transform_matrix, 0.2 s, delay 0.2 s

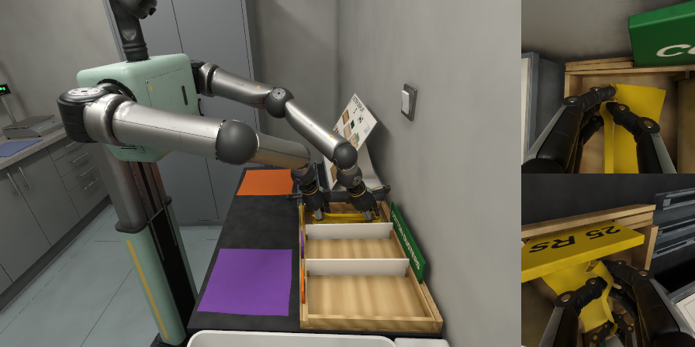R 546 152 39, 19 38 -91, -15 92 35, 0, tips 0 -7 143, 23 -1 145, 0 10 148, -23 2 146. L 712 181 37, 31 39 -87, 15 -92 -37, 0, tips 0 6 144, 23 1 144, 0 -11 149, -23 -1 145. Base. Camera 678 -740 682, -33 83 -45, 94 31 -11
right matrix: -0.970 -0.153 0.188 0.546 -0.073 0.924 0.376 0.152 -0.231 0.351 -0.907 0.039; gripper: 0.000; thumb: 0.000 -0.007 0.143; index: 0.023 -0.001 0.145; middle: 0.000 0.010 0.148; ring: -0.023 0.002 0.146
left matrix: 0.939 0.150 0.310 0.712 0.017 -0.919 0.395 0.181 0.344 -0.365 -0.865 0.037; gripper: 0.000; thumb: 0.000 0.006 0.144; index: 0.023 0.001 0.144; middle: 0.000 -0.011 0.149; ring: -0.023 -0.001 0.145
base: 0.000 0.000 0.000

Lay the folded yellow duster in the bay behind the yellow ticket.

right matrix: -0.970 -0.153 0.186 0.544 -0.074 0.924 0.376 0.153 -0.230 0.351 -0.908 0.042; gripper: 0.048; thumb: 0.000 -0.034 0.145; index: 0.023 0.032 0.147; middle: 0.000 0.032 0.147; ring: -0.023 0.032 0.147
left matrix: 0.938 0.153 0.311 0.712 0.019 -0.919 0.394 0.182 0.346 -0.364 -0.865 0.040; gripper: 0.049; thumb: 0.000 0.035 0.145; index: 0.023 -0.032 0.147; middle: 0.000 -0.033 0.147; ring: -0.023 -0.032 0.146
